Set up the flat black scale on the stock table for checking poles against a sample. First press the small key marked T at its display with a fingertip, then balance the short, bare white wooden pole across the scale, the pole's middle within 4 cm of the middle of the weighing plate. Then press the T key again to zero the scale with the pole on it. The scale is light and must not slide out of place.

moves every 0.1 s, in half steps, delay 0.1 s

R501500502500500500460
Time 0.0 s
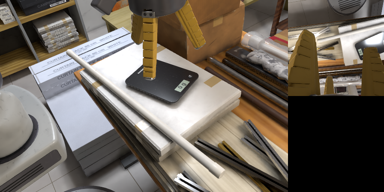C543 R500566350500600500434500575101e435491348

R506508517500492500460
R514522543500482500460
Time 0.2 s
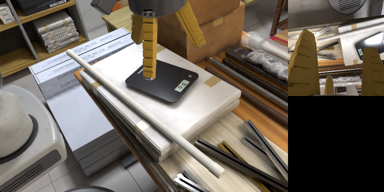C543 R500567352500600500431500572101e435492349

R521534569500472500500
R525544585500466500500
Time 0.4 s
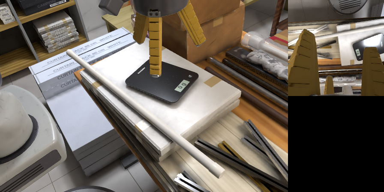C543 R502570358500600500425500566101e439493351

R528550593500462500500
R528552593500462500500
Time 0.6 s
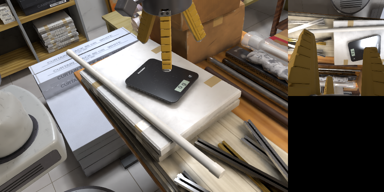C543 R506577371499600500414499552098e443496356

R527554591501462497500
R526556590501462497460
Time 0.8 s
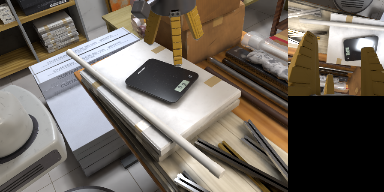C543 R508581379500600500409500542087e448499361

R526558590500462500460
R526562587500462500460
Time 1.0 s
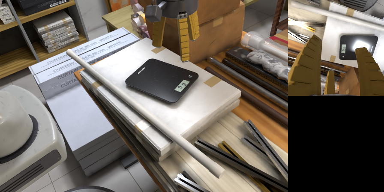C543 R512589391499600500403499525066e453504366

R524566583502462499460
R525568581501462497460
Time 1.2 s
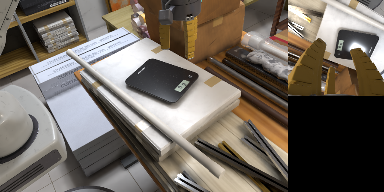C543 R515597400499600500401499511049e458510372

R523574577502462499460
R521580569502462499460
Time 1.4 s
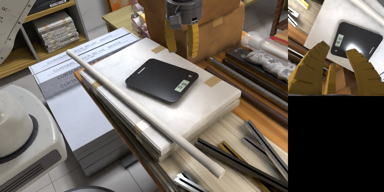C543 R517605409499600500400499496032e462518378

R518582557502462499464
R513580546502462499500
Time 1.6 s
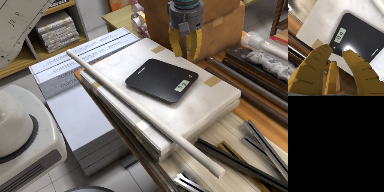C543 R519614415499600500402499482015e466525383

R509572530502466499500
R505558516502474499500
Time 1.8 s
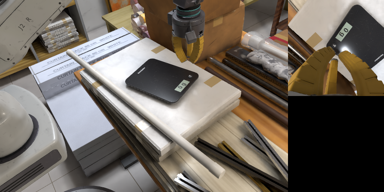C543 R520622418500600500405500470002e468532386

R505536504502486499500
R502514499
